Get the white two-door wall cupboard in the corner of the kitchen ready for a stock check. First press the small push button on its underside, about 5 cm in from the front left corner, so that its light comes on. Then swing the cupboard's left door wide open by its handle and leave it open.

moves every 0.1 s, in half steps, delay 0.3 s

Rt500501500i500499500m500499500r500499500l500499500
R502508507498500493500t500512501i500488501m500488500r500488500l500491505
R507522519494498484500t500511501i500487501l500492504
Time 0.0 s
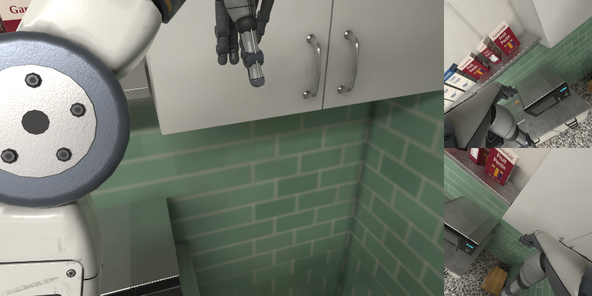C527 R506523346500600499474501597096t515488623i521606624m504606625r487607622l472604602e477516290 L419521302500600500526500403096t515512623i521394624m504394625r488393622l472396602e373513260

R514536533491496473500t500515501i500486501m500488500r500489500
R518546542487496463500t500513500i500488500m500488500r500489500l501490504
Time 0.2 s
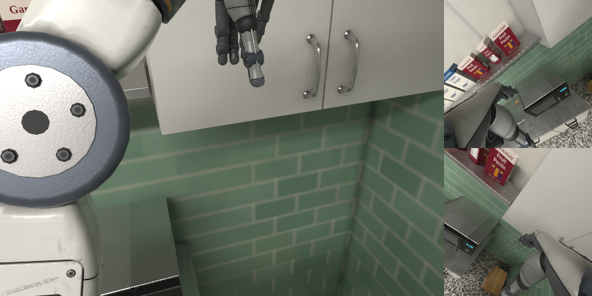C527 R506523346500600499474501597096t515489623i521604625m504606625r487606622l472603603e477516290 L419521302500600500526500403096t515512623i521394624m504394625r488393622l472396602e373513260

R521556551483494456500t500512500i500490500m500488500r500488500
R524564556480492451500t500507500i500497500m500498500r500493500l500494501
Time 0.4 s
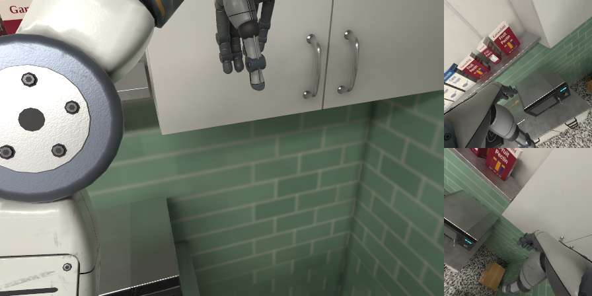C527 R508526348508600496474506596081t515498624i521594625m504596625r487596622l472596607e476516292 L419521302500600500526501403096t515512623i521394624m504394625r488393622l472396602e373513260

R526566557479492449500t501523497i500489499m500494499r500495500l500495500
R526566557479490447500t500507500i500496500m500498500r500498500
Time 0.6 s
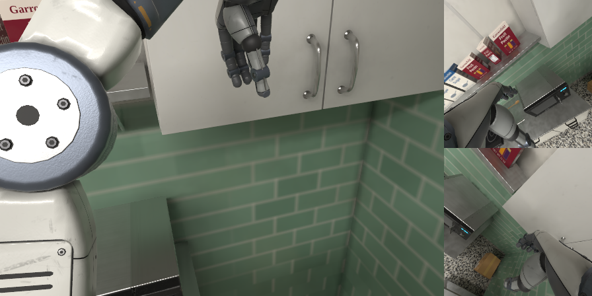C527 R510531353523597491473515595066t515506624i521586626m504589625r488590622l473591609e473518296 L419521302500600500526500403096t515512623i521394624m504394625r488393622l472396602e373513260

R524566556477490446500t501519497i500488499m500491499
R523566554477490448500t499489501i500505500m500499500
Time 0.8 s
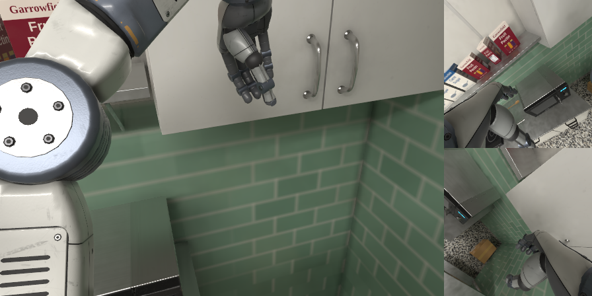C527 R514538358540590485474527593059t515511624i521584626m504586625r488585622l473587610e469522302 L419521302500600500526501403096t515512623i521394624m504394625r488393622l472396602e373513260

R523566552478488451500i500505500
R522566549479486449500
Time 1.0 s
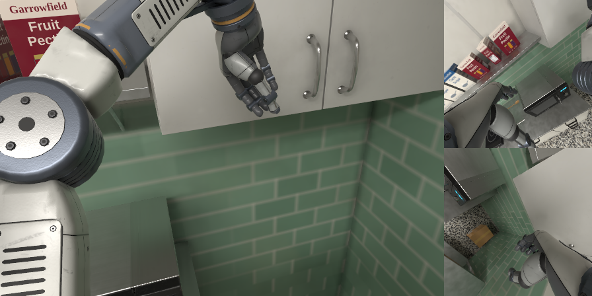C527 R518545364558579479477540589043t515522624i521578625m504583625r488583622l473585609e464526308 L419521302500600500526501403096t515512623i521394624m504394625r488393622l472396602e373513260

R519564546479486449500t500494500
R517564546479486449500e461570529
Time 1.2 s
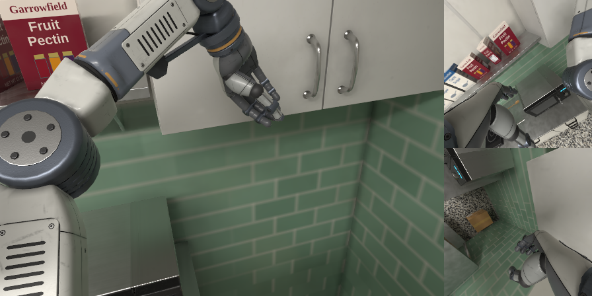C527 R521552370573564475483552584042t515522624i521577625m504580625r488583622l473584609e459533313 L419521302500600500526501403096t515512623i521394624m504394625r488393622l472396602e373513260

R513562545478486451500
R509562542478484451500
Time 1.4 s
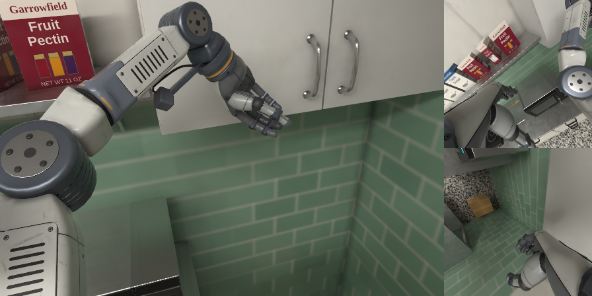C527 R524558375585546475490561578054t514513624i521582625m504582625r488583622l473584609e454540318 L419521302500600500526501403096t515512623i521394624m504394625r488393622l472396602e373513260

R504560538478482451500
R498560539478482451500
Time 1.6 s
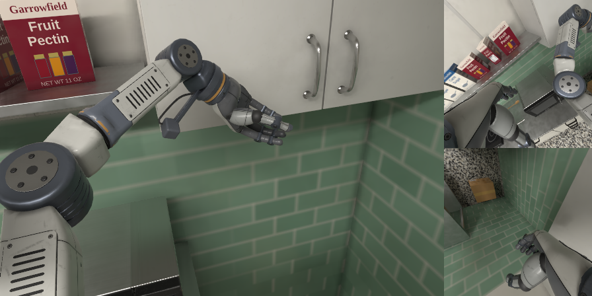C527 R526565380593527476498569572055t515512624i521582625m504582625r488583622l473584609e450548321 L419522302500600500526500403096t515512623i521394624m504394625r488393622l472396602e373513260

R492558537478480451500e478604511
R487556540478480451500e489618501
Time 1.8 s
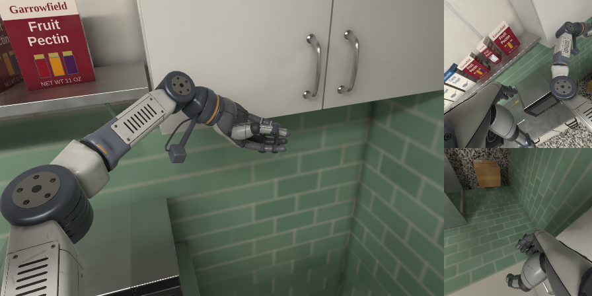C527 R527570385598507481508574566055t515512624i521582625m504582625r488583622l473584609e447556324 L419521302500600500526500403096t515512623i521394624m504394625r488393622l472396602e373513260

R478554542478478453500e499618496
R470550544475478454500e513614489
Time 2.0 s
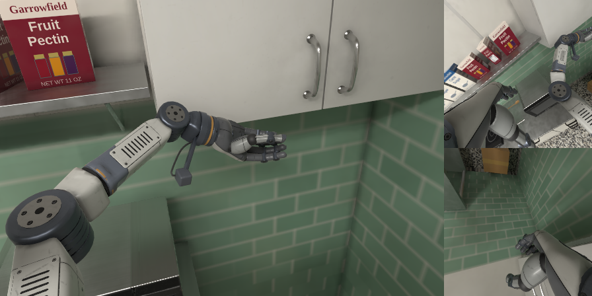C527 R527576389598488487517578561056t515512624i521582625m504582625r488583622l473584609e444566325 L419521302500600500526500403096t515512623i521394624m504394625r488393622l472396602e374513260

R461546545475478454500e524604486
R455542546478478453500e529588483
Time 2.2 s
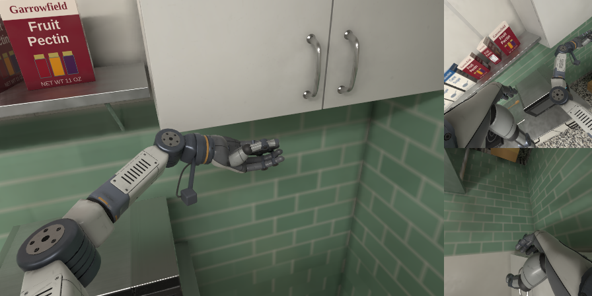C527 R525581394595469497527578556056t515512624i521582625m504582625r488583622l473584609e442579326 L419521302500600500526501403096t515512623i521394624m504394625r488393622l472396602e373513260

R446538546478476453500e534576482
R442530545475476454500e538564483
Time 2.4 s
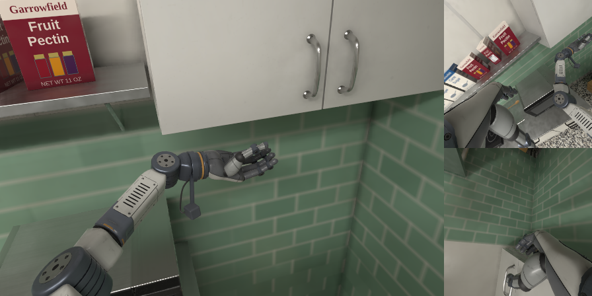C527 R521585399588453508536578551056t515512624i521582625m504582625r488583622l473584609e444591325 L419521302500600500526500403096t515512623i521394624m504394625r488393622l472396602e373513260

R437524543475476454500e539550486
R432518544478476453500e536536489
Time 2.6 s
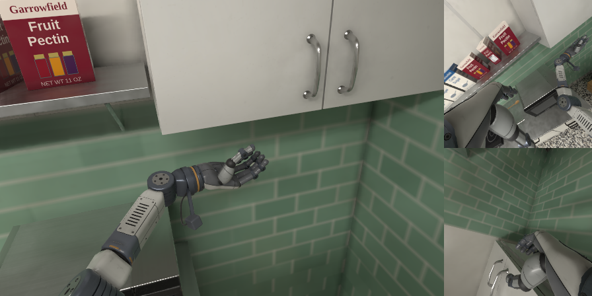C527 R515589404577440520546575548056t515512624i521582625m504582625r488583622l473584609e447601323 L419522302500600500526500403096t515512623i521394624m504394625r488393622l472396602e373513260

R428510545478474453500e528522495
R425498546479474453500
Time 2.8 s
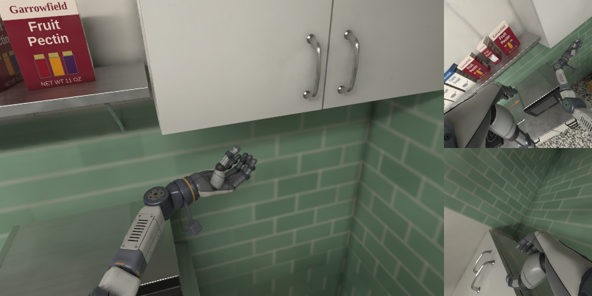C527 R508592410564430533554571546056t515512624i521582625m504582625r488583622l473584609e451608321 L419522302500600500526500403096t515512623i521394624m504394625r488393622l472396602e373513260

R426490544481476456500
R431488540483480462500
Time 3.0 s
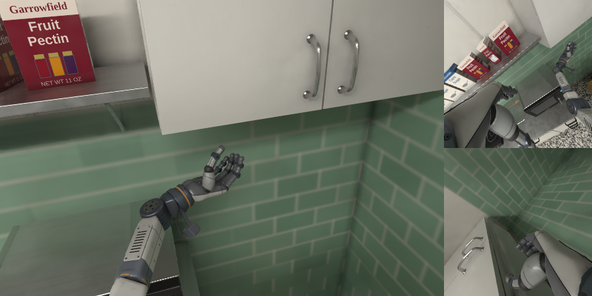C527 R500594415547424544562564545056t515512624i521582625m504582625r488583622l473584609e455612320 L419522302500600500526500403096t515512623i521394624m504394625r488393622l472396602e373513260

R444486533485484469500
R459490522490488477500
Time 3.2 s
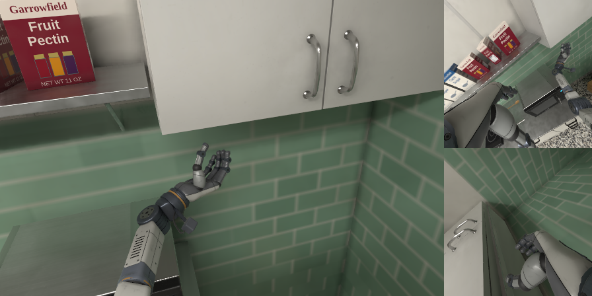C527 R491593421529421554568557547056t515512624i521582625m504582625r488583622l473584609e457613320 L419521302500600500526500403096t515512623i521394624m504394625r488393622l472396602e373513260

R476494512493492486500
R490498506
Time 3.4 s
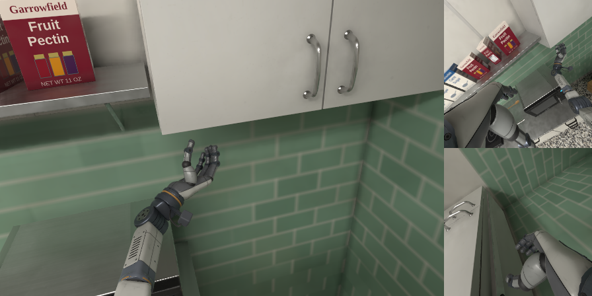C527 R483592425514422560572550548056t515512624i521582625m504582625r488583622l473584609e458612320 L419521302500600500526500403096t515512623i521394624m504394625r488393622l472396602e373513260

hold
hold
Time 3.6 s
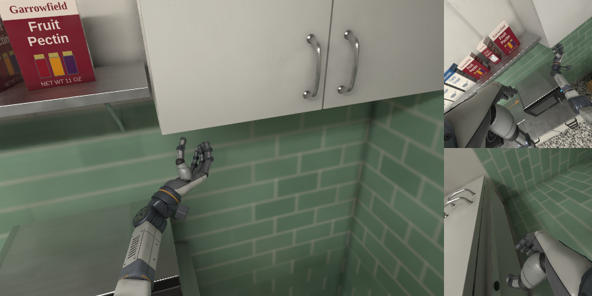C527 R479591427506423563573546550056t515512624i521582625m504582625r488583622l473584609e458611321 L419521302500600500526500403096t515512623i521394624m504394625r488393622l472396602e373513260

hold
hold
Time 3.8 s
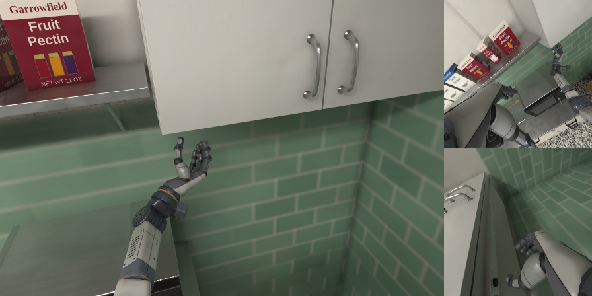C527 R479591428505423564574546550056t515512624i521582625m504582625r488583622l473584609e458612321 L419521302500600500526500403096t515512623i521394624m504394625r488393622l472396602e373513260

R502498501
R504494499
R504490499
R504492501
